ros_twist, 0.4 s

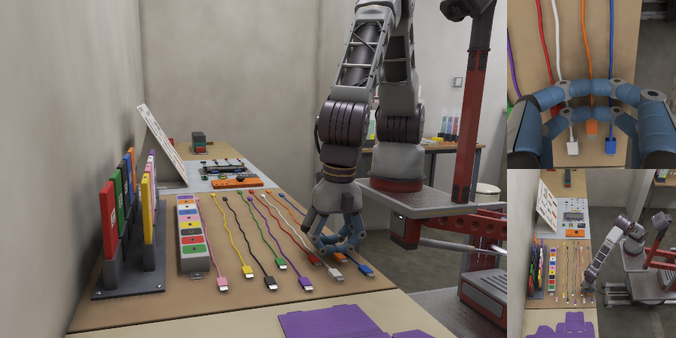R 709 376 7, 0 -11 -99, -100 1 0, 0, tips 18 -6 130, 18 4 130, -18 7 131, -18 -8 131. Base. Camera 1009 976 310, -23 -95 -21, -97 23 0

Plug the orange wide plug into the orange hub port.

twist: {linear: {x: 0.034, y: -0.084, z: 0.143}, angular: {x: 0.52, y: -0.36, z: -1.12}}
gripper: {position: 0.000}
thumb: {thumb_x: 0.000, thumb_y: 0.000, thumb_z: 0.000}
index: {index_x: 0.000, index_y: 0.000, index_z: 0.000}
middle: {middle_x: 0.000, middle_y: 0.000, middle_z: 0.000}
ring: {ring_x: 0.000, ring_y: 0.000, ring_z: 0.000}
cmd_vel: {linear: {x: 0.000, y: 0.000}, angular: {z: 0.000}}
